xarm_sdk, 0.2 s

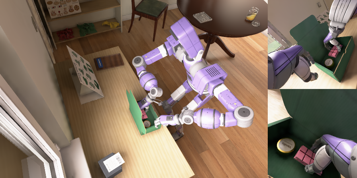R 472 57 44, 0 0 -100, 100 -6 0, 49, tips 16 13 124, 24 78 125, 6 78 125, -10 43 56. L 429 245 153, 17 -11 -98, -81 54 -21, 31, tips 15 -24 124, 21 -70 125, 4 -70 125, -13 -71 122. Base. Camera 892 714 1377, -28 -53 -80, -90 43 3
right.set_servo_cartesian([471.8, 56.6, 44.0, -179.8, 0.2, 86.5])
right.set_gripper_position(438)
right.move_thumb(16.4, 13.1, 124.5)
right.move_index(23.8, 77.6, 125.2)
right.move_middle(6.2, 77.6, 125.4)
right.move_ring(-10.1, 43.4, 56.0)
left.set_servo_cartesian([429.3, 245.4, 153.5, -168.0, 0.1, -123.7])
left.set_gripper_position(274)
left.move_thumb(14.7, -24.1, 124.1)
left.move_index(20.7, -70.0, 125.0)
left.move_middle(4.1, -70.1, 125.2)
left.move_ring(-12.6, -70.7, 121.5)
base.move(0.0, 0.0, 0.0)

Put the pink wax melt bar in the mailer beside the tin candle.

right.set_servo_cartesian([471.8, 56.6, 29.0, -179.9, 0.0, 86.5])
right.set_gripper_position(309)
right.move_thumb(17.3, 25.4, 123.2)
right.move_index(22.6, 71.4, 124.5)
right.move_middle(5.8, 71.6, 124.3)
right.move_ring(-10.1, 43.5, 56.0)
left.set_servo_cartesian([429.3, 245.4, 153.6, -168.0, 0.1, -123.7])
left.set_gripper_position(273)
left.move_thumb(15.2, -24.5, 123.8)
left.move_index(20.7, -69.9, 124.8)
